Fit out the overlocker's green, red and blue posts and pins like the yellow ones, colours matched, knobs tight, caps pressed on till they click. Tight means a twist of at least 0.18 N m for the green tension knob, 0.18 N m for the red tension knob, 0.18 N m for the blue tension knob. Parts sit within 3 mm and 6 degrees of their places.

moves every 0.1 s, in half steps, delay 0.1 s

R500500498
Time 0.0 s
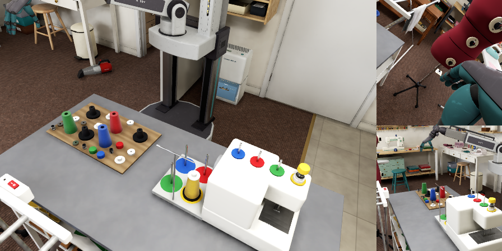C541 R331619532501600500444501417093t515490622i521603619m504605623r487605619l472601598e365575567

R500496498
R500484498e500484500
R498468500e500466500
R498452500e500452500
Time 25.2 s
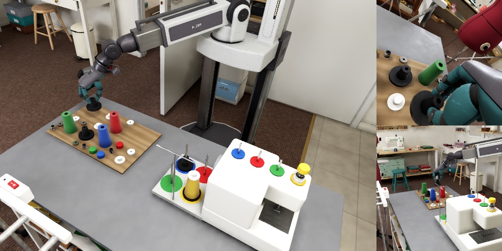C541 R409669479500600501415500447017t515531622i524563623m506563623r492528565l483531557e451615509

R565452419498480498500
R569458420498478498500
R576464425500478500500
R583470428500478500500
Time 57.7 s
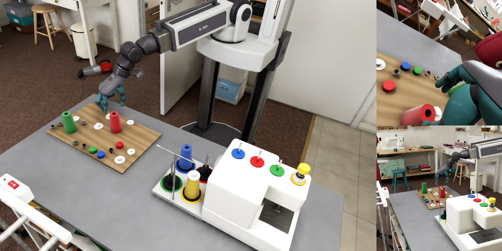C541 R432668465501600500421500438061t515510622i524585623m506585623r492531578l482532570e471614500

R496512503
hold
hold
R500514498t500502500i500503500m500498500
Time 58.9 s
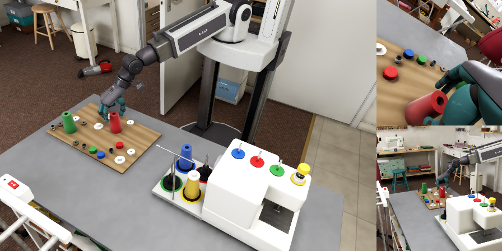C541 R432680466500600500421500438051t515515622i524583623m506581623r491531578l482532570e471622500

Rt500498500
Rt500499500i500498500m500499500
Rt500504500i500494500m500496500
Rr500500499
Rt500504500i500495500m500496500
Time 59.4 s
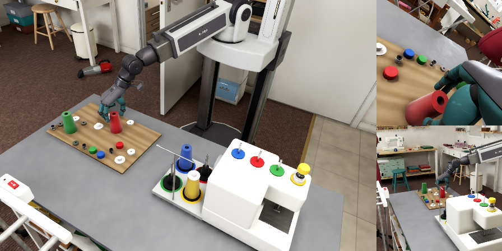C541 R432680466500600500421500438046t515516622i524577623m506578623r491531579l482532570e471622500

Ri500495500m500496500
Rm500496500
Rt500502500i500496500m500496500
Rt500502500i500496500m500496500
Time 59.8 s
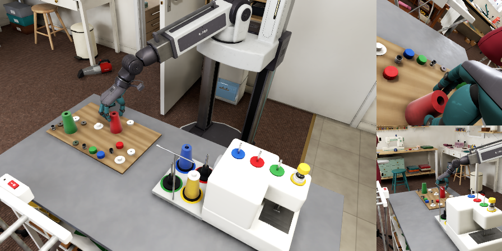C541 R432680466500600500421500438039t515519622i524572623m506574623r491531578l482532570e471622500

Rt500504500i500496500m500496500
Rt500505500i500495500m500496500
Rt499500500i500501500m500496500
Ri500501500m500496501
Rt500504499i500497500m501500500
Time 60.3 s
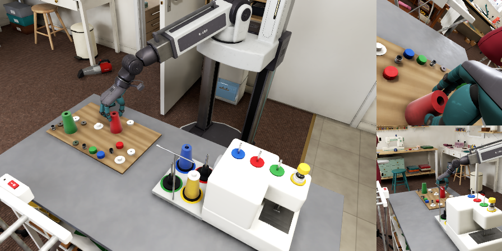C541 R432680466500600500421500438035t515520622i524570623m506569623r491531578l482532570e471622500

Rt501510498i500494499m500499499r500499498l501500499
R500500498r500499496l502499496
R500494498t501510498i499495499m499497499
R498488498t501510498i499494499m500496499r500499496l502499496
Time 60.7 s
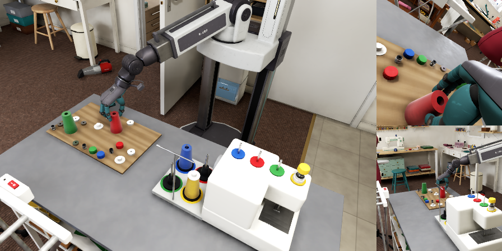C541 R432679466500600500421500438033t515521622i524569623m506569623r492531576l482531568e471622500

R498484500r500499496l501499496
R498480500r500499496l501499496
R500476498t501510498i499493499r500499496l501499496
R500476498t501511498m500496499r500499496l501500497
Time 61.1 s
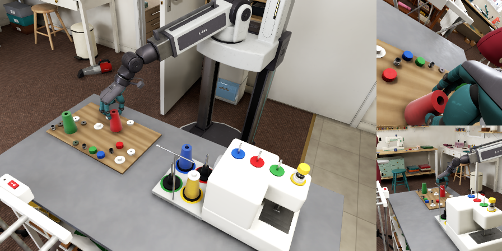C541 R432676466500600500421500438033t515521622i524569623m506569623r492529572l483530563e471618500

R500486498t502513497i499492498m500495498r500499496l501500497
Ri499492499r500499496
R498500500r500499496l500501498
Rr500500496
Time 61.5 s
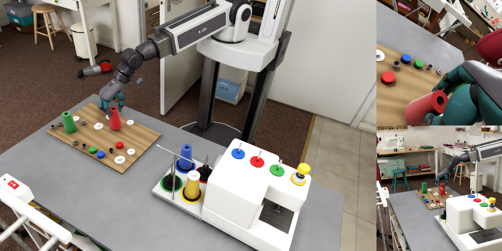C541 R432673466500600500421500438032t515521622i524569623m507568622r492528569l484530559e471617500

R500496498
R508478488500496500500
R520456476500490500500r500500497l500500499
R537446457500486500500
